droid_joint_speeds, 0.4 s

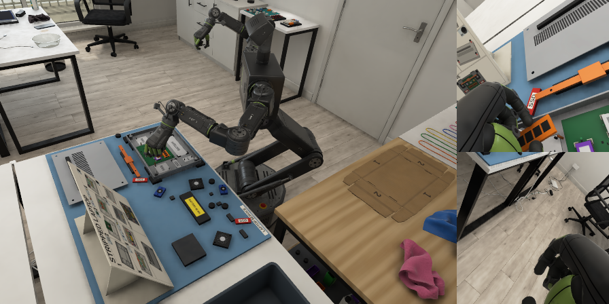R joints 93 106 -66 103 119 -87 -37, 303 -478 206, 0 0 -100, 76 64 0, 17, tips 17 24 107, 17 70 108, 7 43 74, -10 40 66, -21 39 59. L joints 82 67 -77 107 52 -91 82, 502 395 83, 0 0 -100, -71 -70 0, 10, tips 18 -29 106, 18 -64 108, 7 -45 65, -10 -42 58, -22 -41 53. Torso joints 257. Base. Camera 333 1417 954, -10 -76 -64, -99 7 7

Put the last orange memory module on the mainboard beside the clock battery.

[0.00, 0.00, 0.01, 0.00, 0.00, -0.01, 0.01, 0.82, 0.000, 0.000, 0.000, 0.000, 0.000, 0.000, 0.000, 0.000, 0.000, 0.000, 0.000, 0.000, 0.000, 0.000, 0.000, 0.06, -0.46, -0.15, 0.23, -0.05, -0.07, 0.18, 1.00, 0.000, 0.000, 0.000, 0.000, 0.000, 0.000, 0.000, 0.000, 0.000, 0.000, 0.000, 0.000, 0.000, 0.000, 0.000, -0.002, 0.000, 0.000, 0.000]
